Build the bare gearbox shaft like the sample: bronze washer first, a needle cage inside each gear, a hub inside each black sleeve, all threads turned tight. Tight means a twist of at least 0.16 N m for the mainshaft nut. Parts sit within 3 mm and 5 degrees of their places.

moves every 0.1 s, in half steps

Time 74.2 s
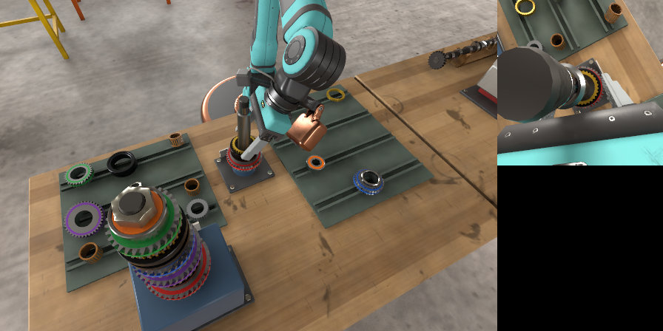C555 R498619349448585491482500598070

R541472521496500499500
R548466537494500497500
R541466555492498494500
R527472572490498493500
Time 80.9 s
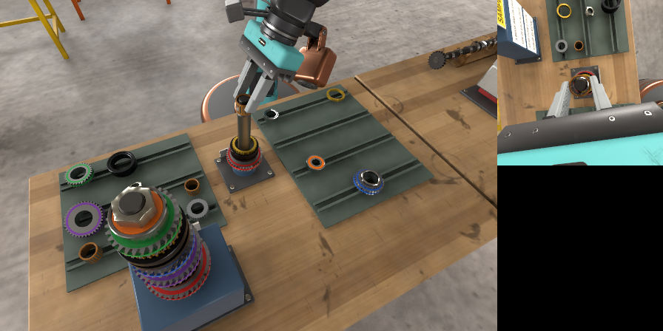C555 R499589348459588477450499587033

R500552503
R501566504
R501584501497500503500
R501590504496500504500
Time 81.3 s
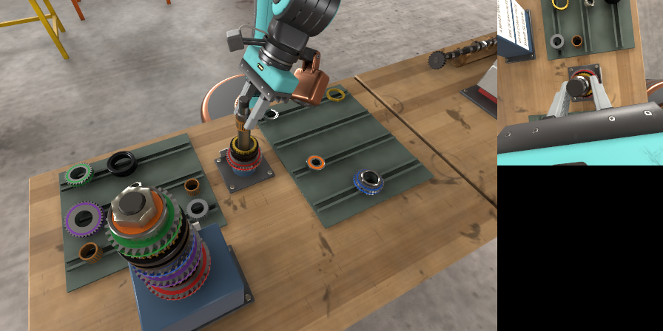C555 R499602349458588476450500587033

R503584503
R501572504497500503500
R501552504
R503536503
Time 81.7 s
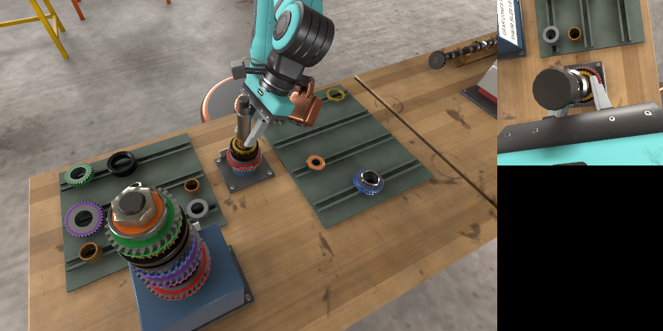C555 R499614349457587475450500587033

R503520503
hold
hold
R501500504501500499516
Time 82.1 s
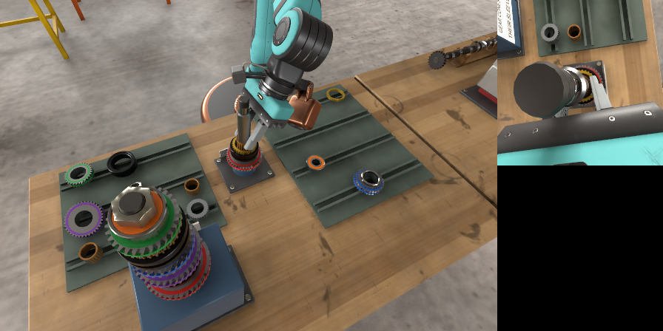C555 R499617349457587475450500587033

hold
hold
R500496503
R503494503
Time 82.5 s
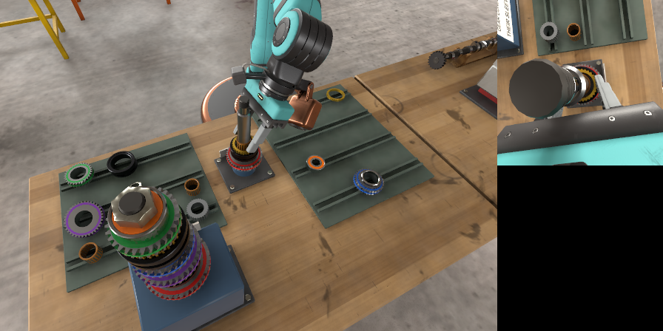C555 R499617349457587475450500587049

R514476508
R527454518500498500500
R538422527501496501500
R540396528504494501540
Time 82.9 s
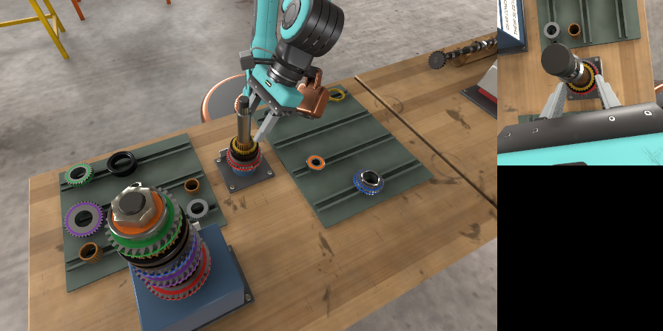C555 R502611351457587475449500586049

R528374520506494500540
R510362510507494499540
R482364496508492500500
R459378482508490500500
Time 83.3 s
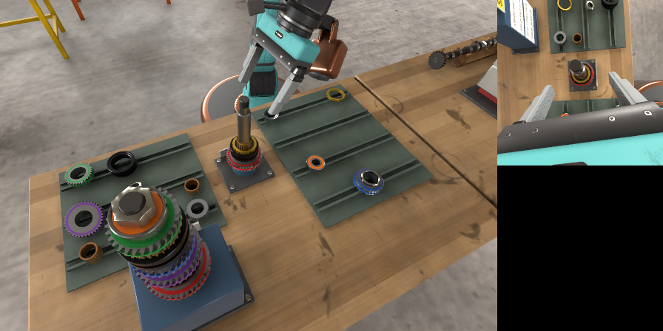C555 R505586353459588477445496583093

R432404463510490501500
R412428452510492501500
R392460441510492501500
R380486434510490501500
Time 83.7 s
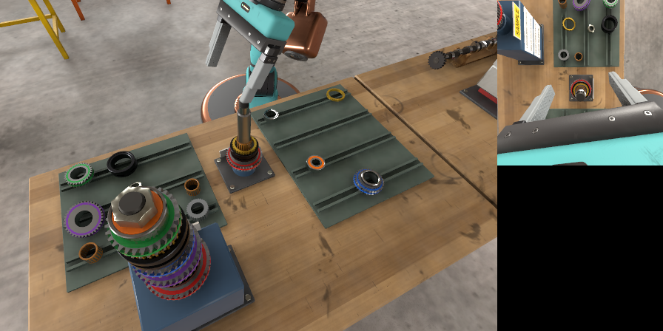C555 R489574344460590480440491580093

R373514430510488501500
R373534430511488503500
R375550432511488503500
R381560435511488503500
